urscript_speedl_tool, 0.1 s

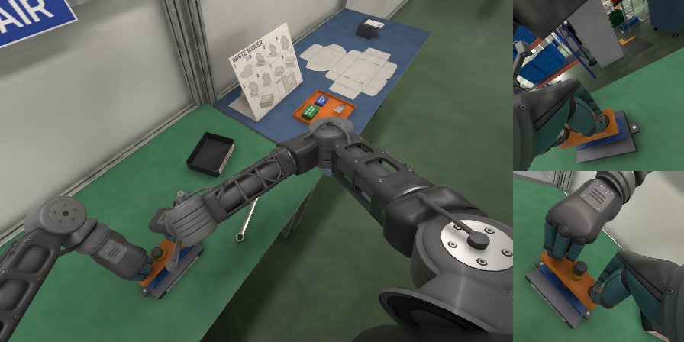R -219 582 176, 1 100 1, -92 0 39, 3, tips 16 33 124, 16 60 125, 6 43 71, -10 40 63. L -286 582 90, 0 100 0, -90 0 44, 4, tips 14 -33 124, 16 -59 125, 7 -44 71, -10 -40 63. Base. Camera 701, 0 83 55, 100 0 0

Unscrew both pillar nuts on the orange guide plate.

speedl(in_tool([0.000, 0.000, 0.000, 0.02, 0.05, -1.77]), a=5) # right
rq_move(255) # right
set_thumb([0.000, 0.000, 0.000]) # right
set_index([0.000, 0.000, 0.000]) # right
set_middle([0.000, 0.000, -0.010]) # right
set_ring([0.000, 0.000, -0.009]) # right
speedl(in_tool([0.000, 0.000, 0.000, -0.01, 0.01, -1.77]), a=5) # left
rq_move(255) # left
set_thumb([0.009, 0.001, -0.003]) # left
set_index([0.000, 0.000, 0.000]) # left
set_middle([0.000, 0.000, 0.000]) # left
set_ring([0.000, 0.000, 0.000]) # left
set_base([0.000, 0.000, 0.00])
